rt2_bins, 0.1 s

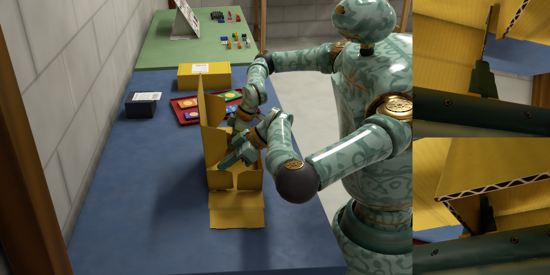R 520 -122 20, 40 0 -91, -1 100 0, 3. L 544 118 92, 75 0 -66, -1 100 0, 0. Base. Camera 523 1128 768, 5 -87 -50, -100 -4 -5

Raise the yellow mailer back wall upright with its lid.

0 128 128 127 128 128 128 248 128 128 128 128 128 128 254 128 128 128
